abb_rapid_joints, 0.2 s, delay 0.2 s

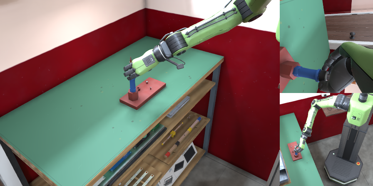R joints -26 49 102 -19 -12, 432 -447 144, 49 -60 -63, 77 64 0, 23, tips 15 25 124, 22 65 126, 4 62 125, -13 56 122. Torso joints 856. Base. Camera 469 439 680, -6 -81 -58, -99 11 -5
MoveAbsJ [-26.1,49.2,101.9,-19.0,-11.7], vmax, fine, tool0;
g_MoveTo 22.8;
Set_thumb [15.1,25.4,124.3];
Set_index [21.6,64.6,125.5];
Set_middle [4.1,61.8,125.3];
Set_ring [-12.7,55.7,121.9];
Set_torso [856.1];
Set_base [0.0,0.0,0.0];

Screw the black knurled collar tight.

MoveAbsJ [-13.9,40.4,105.8,-53.4,4.5], vmax, fine, tool0;
g_MoveTo 5.4;
Set_thumb [15.8,35.4,122.3];
Set_index [21.3,57.6,123.6];
Set_middle [4.1,59.8,124.3];
Set_ring [-12.0,57.5,121.6];
Set_base [0.0,-0.1,0.0];
